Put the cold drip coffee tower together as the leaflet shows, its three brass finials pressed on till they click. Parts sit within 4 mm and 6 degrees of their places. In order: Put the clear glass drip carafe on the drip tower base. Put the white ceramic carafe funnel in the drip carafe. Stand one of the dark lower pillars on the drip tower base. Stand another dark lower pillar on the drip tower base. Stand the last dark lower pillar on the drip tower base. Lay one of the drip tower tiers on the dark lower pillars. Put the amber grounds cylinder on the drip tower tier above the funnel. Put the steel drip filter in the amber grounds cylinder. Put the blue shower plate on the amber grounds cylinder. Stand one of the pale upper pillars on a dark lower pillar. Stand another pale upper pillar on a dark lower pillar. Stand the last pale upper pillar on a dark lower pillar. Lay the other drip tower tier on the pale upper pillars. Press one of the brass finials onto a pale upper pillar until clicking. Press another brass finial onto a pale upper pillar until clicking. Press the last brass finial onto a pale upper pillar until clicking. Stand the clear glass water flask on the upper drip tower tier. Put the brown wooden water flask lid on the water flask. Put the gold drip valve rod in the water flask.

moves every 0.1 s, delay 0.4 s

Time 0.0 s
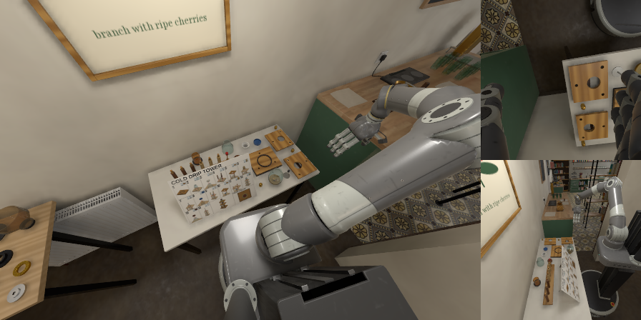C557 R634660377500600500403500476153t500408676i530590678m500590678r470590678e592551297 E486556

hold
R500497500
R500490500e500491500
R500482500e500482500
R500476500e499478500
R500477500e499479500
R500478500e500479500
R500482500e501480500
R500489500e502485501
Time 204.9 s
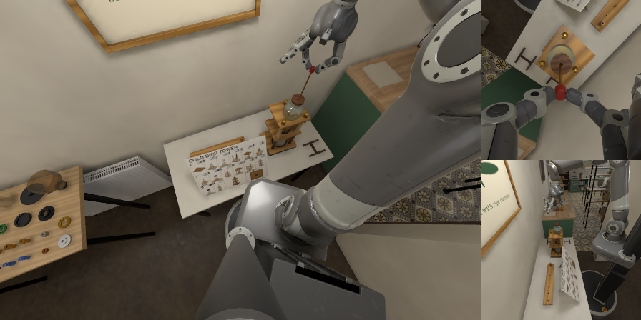C569 R561602378500600500416500554012t500481675i530606672m500516678r470601674e552522280 E517569

R500509499
R500512499
R500514500
R500518500
R500523500
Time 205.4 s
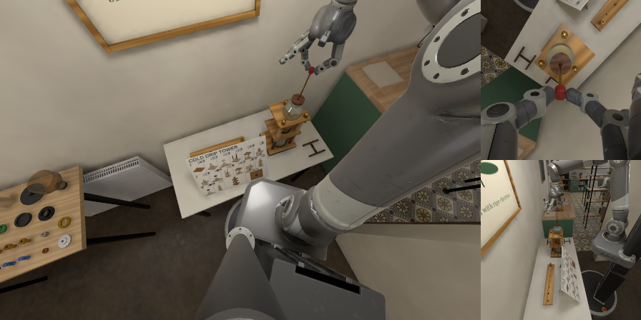C569 R561604378500600501416500554012t500481675i530606672m500516678r470601674e552522280 E517569

R501526500
R501529500
R500529500
R500527500e507502506
R500523499
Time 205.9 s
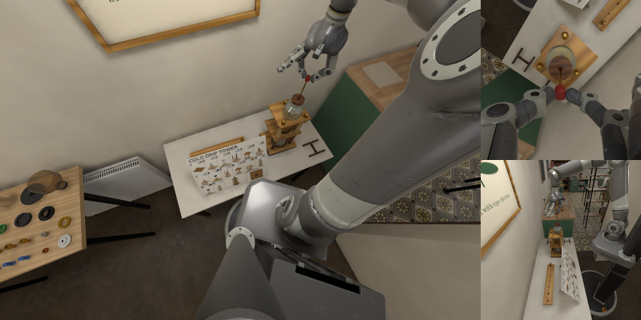C569 R561613378500600501416500554012t500481675i530606672m500516678r470601674e553522282 E517569

R500518499
R499510500
hold
hold
hold
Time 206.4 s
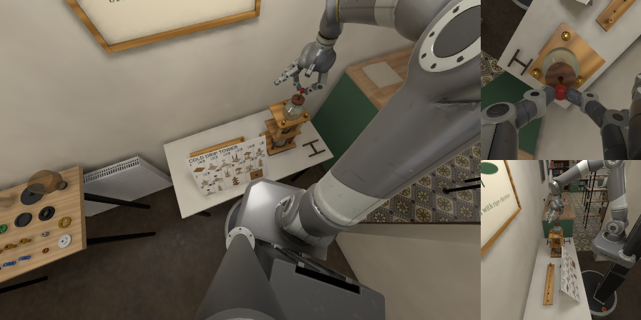C569 R561629378500600501416500554012t500481675i530606672m500516677r470601674e556524286 E517569

R501501500
R500503500
R500505500
R500505500
R500505500
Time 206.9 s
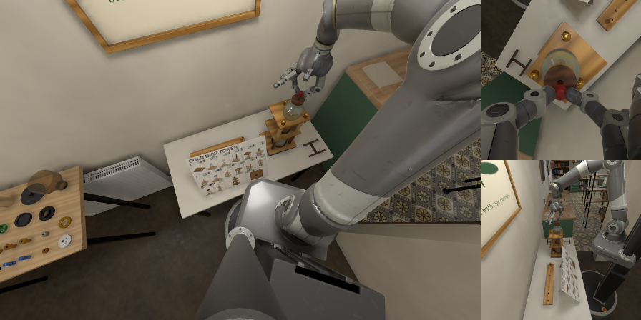C569 R561631378500600501416500554012t500481675i530606672m500516678r470601674e556524286 E517569

R500505500
R500505500
R500505500
R500505500
R500505500
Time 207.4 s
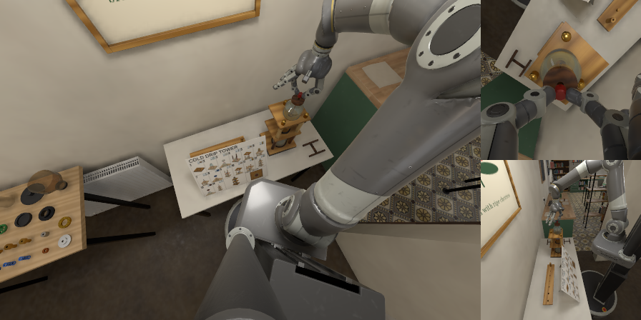C569 R561634378500600501416500554012t500481675i530606672m500516678r470601674e556525287 E517569

R500504500
hold
R500500499
hold
hold
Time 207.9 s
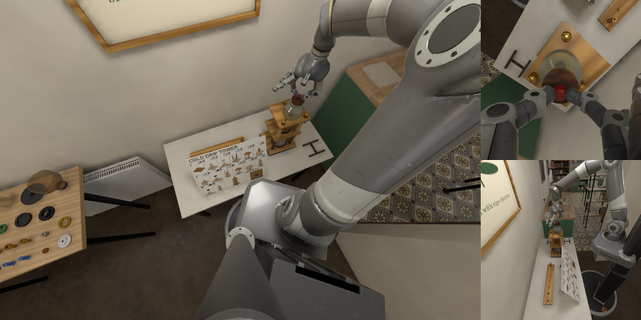C569 R561637378500600501416500554012t500481675i530606672m500516677r470601674e557525288 E517569

hold
Rt500508497i500501499m500487495r500499500
R500499500t500503499i500501500m500496499r500499500
Rt500499500i500501500m500501500r500501500
Rt500498500m500502500r500501500
Rt500497500m500503500
R500498500t500496500m500503500
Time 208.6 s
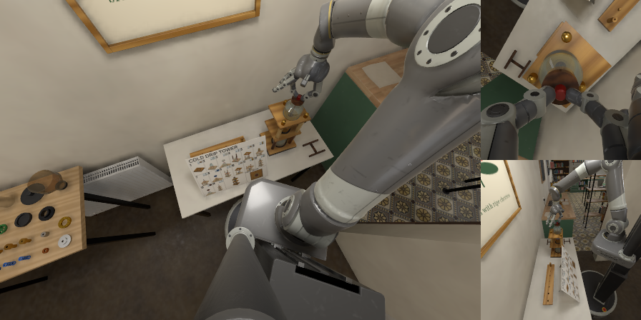C569 R561637378500600501416500554013t500481675i530605672m500516678r470600674e557525288 E517569

R500491500t500488500i500508494m500512500r500511493
R500483497t500480500i500514489m500520500r500517489
R498476484t500478500i500512491m500523500r500517488
R496473468i500510492
R493471454i500507495r500508493
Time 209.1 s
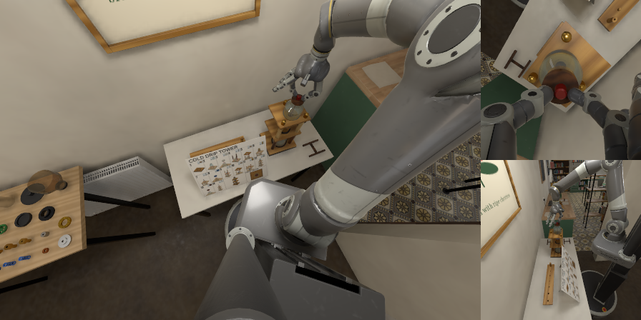C569 R561636378500600501416500554021t500476676i530605672m500521678r470601674e557525288 E517569

R492471448499500500500i500513489r500506495
R492474449i500512490
R494479454r500502498
R496487466
R497495478i500501499
